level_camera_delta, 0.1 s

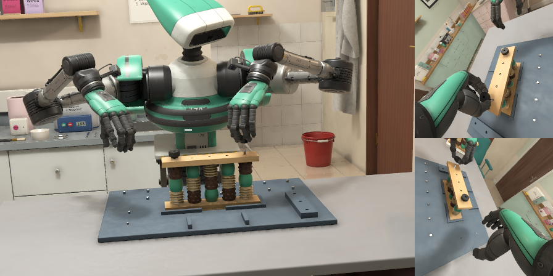R -236 297 1422, -1 100 0, 77 0 -64, 64, tips 15 7 124, 21 86 125, 4 86 125, -13 87 122, -28 89 109. L 74 297 1450, 2 100 1, 64 -2 77, 18, tips 15 -31 124, 21 -63 125, 4 -65 125, -13 -59 122, -28 -61 109. Base. Camera 490, -1 20 98, 100 5 0

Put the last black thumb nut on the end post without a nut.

R500500500500500500501t500499500i500500500m500500500r500500500l500500500 L500505500500500500485t501486496i499510497m500504499r500500500 B500500500
